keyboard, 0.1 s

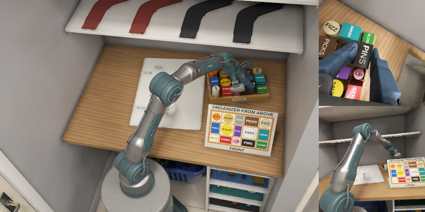R 339 1413 1179, 60 80 0, 1 0 -100, 37. Base. Camera 1526, -7 79 61, 100 9 0

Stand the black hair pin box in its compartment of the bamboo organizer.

> x4
